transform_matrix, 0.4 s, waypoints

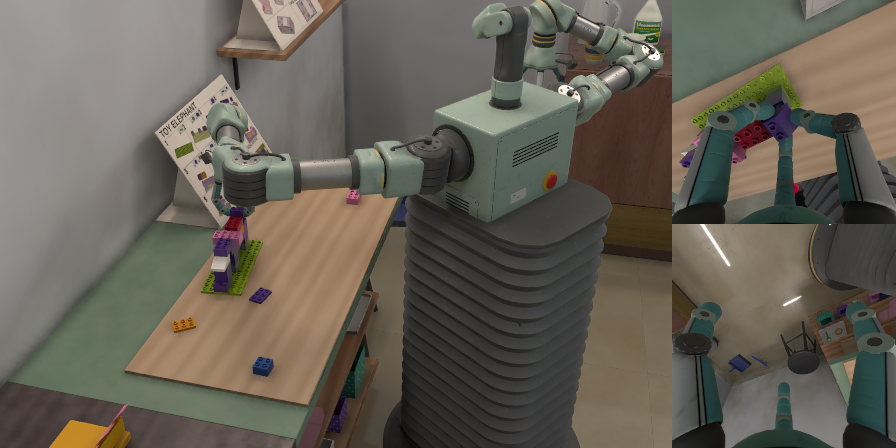R 261 -428 239, 0 0 -100, 37 93 0, 142, tips 0 -82 147, 71 41 147, -71 41 147. L 467 425 119, 4 -4 -100, 69 -73 5, 25, tips 0 17 143, 21 -9 145, -20 -9 145. Base. Camera -963 1225 1056, 68 -52 -52, -62 -78 -3
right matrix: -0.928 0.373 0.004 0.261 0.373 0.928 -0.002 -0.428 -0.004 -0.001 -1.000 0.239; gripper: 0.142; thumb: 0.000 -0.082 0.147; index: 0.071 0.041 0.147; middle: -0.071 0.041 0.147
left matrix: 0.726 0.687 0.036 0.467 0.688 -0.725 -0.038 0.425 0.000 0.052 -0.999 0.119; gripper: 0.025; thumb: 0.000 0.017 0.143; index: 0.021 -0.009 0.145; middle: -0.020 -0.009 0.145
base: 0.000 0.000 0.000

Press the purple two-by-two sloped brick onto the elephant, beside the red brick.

right matrix: -0.928 0.372 0.004 0.261 0.372 0.928 -0.001 -0.428 -0.004 0.000 -1.000 0.239
left matrix: 0.726 0.687 0.019 0.464 0.688 -0.726 -0.015 0.429 0.003 0.023 -1.000 0.112; gripper: 0.010; thumb: 0.000 0.004 0.136; index: -0.014 0.001 0.123; middle: 0.014 0.002 0.123
